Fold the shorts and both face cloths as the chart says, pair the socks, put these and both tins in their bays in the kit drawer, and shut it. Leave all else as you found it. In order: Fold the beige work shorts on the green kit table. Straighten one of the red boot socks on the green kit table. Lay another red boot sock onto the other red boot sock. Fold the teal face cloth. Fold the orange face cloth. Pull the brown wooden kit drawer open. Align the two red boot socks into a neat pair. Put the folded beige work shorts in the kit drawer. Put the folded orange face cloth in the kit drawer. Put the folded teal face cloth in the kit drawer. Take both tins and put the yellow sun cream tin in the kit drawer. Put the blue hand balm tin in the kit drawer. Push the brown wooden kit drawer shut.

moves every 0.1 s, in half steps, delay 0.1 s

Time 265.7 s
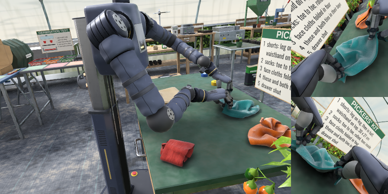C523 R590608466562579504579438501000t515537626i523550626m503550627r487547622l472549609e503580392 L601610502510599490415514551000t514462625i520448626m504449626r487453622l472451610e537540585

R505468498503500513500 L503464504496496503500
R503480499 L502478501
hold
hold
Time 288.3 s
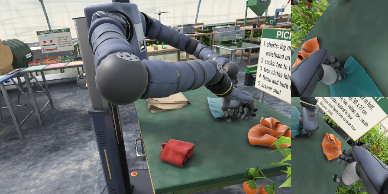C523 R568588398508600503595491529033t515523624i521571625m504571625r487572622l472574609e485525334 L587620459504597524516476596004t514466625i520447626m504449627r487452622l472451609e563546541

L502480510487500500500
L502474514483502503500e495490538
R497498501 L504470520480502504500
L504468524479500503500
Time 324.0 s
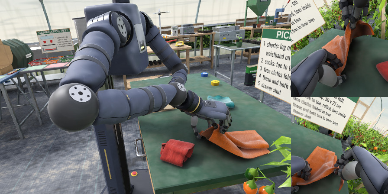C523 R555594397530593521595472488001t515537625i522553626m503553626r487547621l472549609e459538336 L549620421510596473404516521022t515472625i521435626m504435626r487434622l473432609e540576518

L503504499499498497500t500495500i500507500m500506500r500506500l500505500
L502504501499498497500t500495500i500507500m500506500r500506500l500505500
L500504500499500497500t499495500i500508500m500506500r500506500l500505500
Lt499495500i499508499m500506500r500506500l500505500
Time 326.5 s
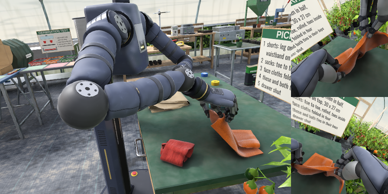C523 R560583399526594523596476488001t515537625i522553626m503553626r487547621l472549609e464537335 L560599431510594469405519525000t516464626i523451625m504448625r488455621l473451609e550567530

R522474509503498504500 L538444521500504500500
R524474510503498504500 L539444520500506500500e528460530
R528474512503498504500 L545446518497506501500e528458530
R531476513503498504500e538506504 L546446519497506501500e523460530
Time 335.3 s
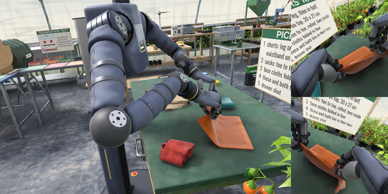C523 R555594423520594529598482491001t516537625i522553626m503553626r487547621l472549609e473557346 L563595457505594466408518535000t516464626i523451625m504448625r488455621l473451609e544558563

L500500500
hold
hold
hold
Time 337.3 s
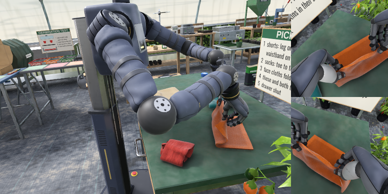C523 R573602420471589535594534491001t516537625i522553626m503552626r487547621l472549609e500556353 L581603454459589482412466532000t516464626i523451625m504448625r488455621l473451609e558549551

R539526493504502520500 L541524494506498519500
R538528492504502518500i498489496 L539526493504498518500
R538530492503504517500 L539528493504498518500
R538532492501504516500 L538530492505498516500
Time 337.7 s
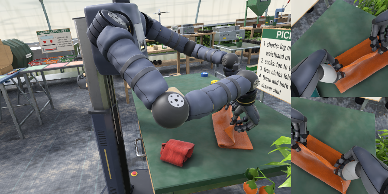C523 R581608419459583538588547490001t515536625i522552626m503551625r487547621l472549609e509556360 L589608453447583485417452529000t515464626i523451625m504449625r488455621l473451609e561549543

R533530492502502514500 L532530494504498513500
R528528494501500512500i499489496 L527528496502498510500
R521522495501500507500 L520522496502500505500
R513516496 L512516499503500504500
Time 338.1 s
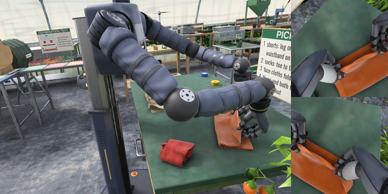C523 R588615418451578539582556490001t515536626i521552626m504551625r487547621l472549609e517556367 L595615452439578486422444527000t515464626i523451625m504449625r488455621l473451609e562550534

R508508497500500500500
hold
L500500500
hold
Li497510496m500505498
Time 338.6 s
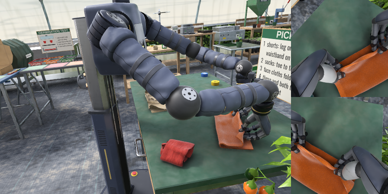C523 R589616417451578539582557490001t515536626i522552626m504551625r487547621l472549609e518557370 L596616451438578487422443527000t515464626i523451625m504449625r488455621l473451609e562551531

Rt501516495i499495498m501499499r500504501l499505501 L502498501t501484494i498504498m500500499r499495500l499496501
R501498498t500502498i499508501m500508500r500511501l499512501 Lt500498497i499492500m500492500r499490500l498490501
R502498496t500493498i499514500m500514500r500515501l500518500 L504498502t500507499i499486501m500487500r499481501l499482501
Rt499490499i500516500m500514500r500517501l500513500 L504498500t500510499i499484499m500487500r500485501l500487500
R503498499i500509499m500509500r501508499l501506499 Lt500510500i499487499l501493499
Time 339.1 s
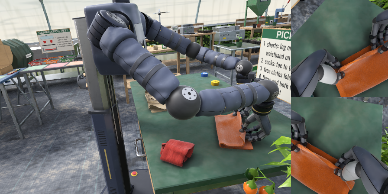C523 R589616417451578539582557490007t516536624i521559626m504559625r487557622l471560610e518556370 L596616452438578487422443527006t515464624i521444626m504441625r487444621l471441610e562551531

Ri500502499m500503500r500504499l501504499 L501498498i500495499m500497500r500495500l501496499
R502498501t500499500r500501499 Lt500501500
R502498501 L503498499
hold
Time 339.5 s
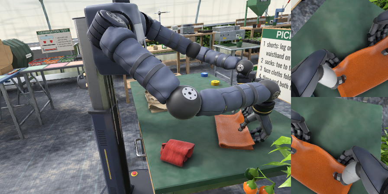C523 R590616417451578539582557490025t515527624i521567625m504567625r487566621l473568609e519556370 L597616452438578487422443527025t515473624i521433625m504433625r487434622l472432609e563551531

hold
R500500500
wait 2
R505498498 L505498498
R513498496498500499500 L513498497498500499500
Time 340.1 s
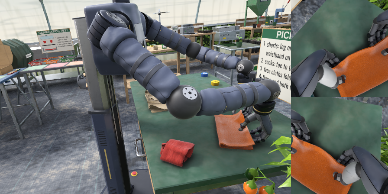C523 R590616417451578539582557490025t515527624i521566625m504567625r487567621l473569609e519556370 L597616451438578487422443527024t515473624i521433625m504433625r487433622l472431609e563550530

R521496493499500497500 L521494497499500497500
R527494491498500495500 L530492499499500493500
R533488488496498491500 L536488500498502490500
R535482484495498488500 L535486502499502488500
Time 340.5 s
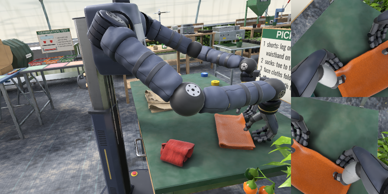C523 R595615415453579538583554490024t515527624i521566625m504567625r487567621l473569609e521555372 L603614451441580486421446527024t515473624i521433625m504433625r487433622l472431609e564549528

R526480484494498486500 L530482502501502485500
R516478486494498486500 L522478500499502484500
R505474485492498485500e489488472 L513474504500502482500e506484523
R499470488493498483500 L507470508500502482500
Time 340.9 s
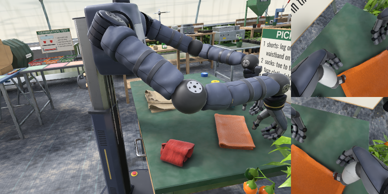C523 R601610411461586533589545489024t515527624i521566625m504567625r487567621l473569609e522553371 L609610451450586487416455529024t515473624i521433625m504433625r487433622l472431609e565547529

R496468489493498483500 L504466511498502481500
R496466489493498483500 L503466513498502481500
R496464491493498483500 L502466514500502482500
R496466494492498485500 L499466515501502485500
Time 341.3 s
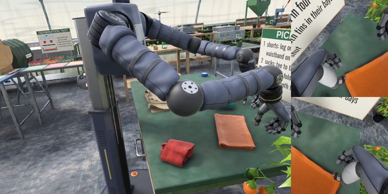C523 R601603408472592528594532488024t515527624i521566625m504567625r487567621l473569609e518551364 L611603454463592487410468531024t515473624i521433625m504433625r487433622l472431609e565544536

R498472495495498488500 L498472513500502487500
R497480496496498494500 L500480509500502491500
R499490497 L500488504
hold
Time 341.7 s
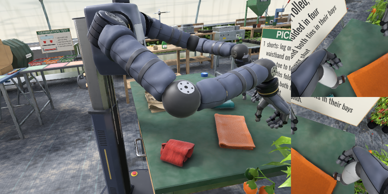C523 R600598407479595523596524488024t515527624i521566625m504567625r487567621l473569609e516549360 L611598456471595488408476532024t515473624i521433625m504433625r487433622l472431609e565542542

L500500500
R500500500501500498500
hold
R498500499500500500500
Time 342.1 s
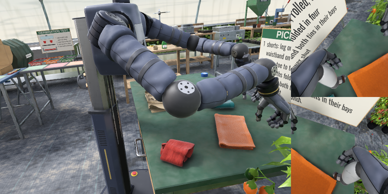C523 R601598407479595524596524488024t515527624i521566625m504567625r487567621l473569609e516549360 L611598456471595488408475532024t515473624i521433625m504433625r487433622l472431609e565542542

Lt500506500i500495500m500495500r500495500l500494500
R495498497 L499500497501504498500m500494500r500494500
R488496492499498497500 L496500496499510497500
R479494487497496496500 L493500492500518496500
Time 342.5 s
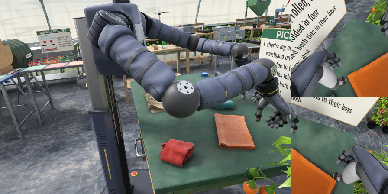C523 R600598407479595524596524488024t515527624i521566625m504567625r487567621l473569609e515549360 L611598456471595489409476534034t515478624i521429625m504429625r487428622l472426609e565542542

R473492482497496496500 L489500490502522496500
R468490479498496495500 L487500487503526495500
R466492479496496494500 L486502484503528495500
R466492479496494496500 L483502480503530495500e505492489
